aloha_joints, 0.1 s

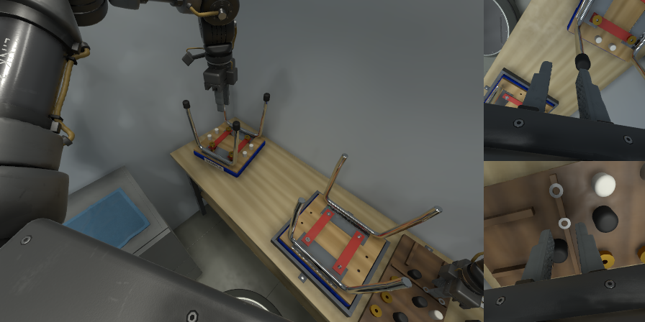R joints 77 67 -117 99 -53 -10 57, 391 -500 66, 0 0 -100, -88 47 0, 26. L joints 123 21 -126 81 -71 34 -125, 601 249 410, 0 -1 -100, 100 -2 0, 29. Torso joints 821. Base. Camera 123 25 753, 61 21 -76, 32 -95 0
[2.138, 0.364, -2.204, 1.407, -1.248, 0.588, -2.187, 0.27, 1.348, 1.173, -2.035, 1.726, -0.917, -0.181, 1.000, 0.24, 0.821, 0.000, 0.000, 0.000]

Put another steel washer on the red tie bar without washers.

[2.138, 0.364, -2.204, 1.407, -1.248, 0.587, -2.187, 0.27, 1.304, 1.148, -2.036, 1.687, -0.873, -0.184, 0.987, 0.24, 0.821, 0.000, 0.000, 0.000]
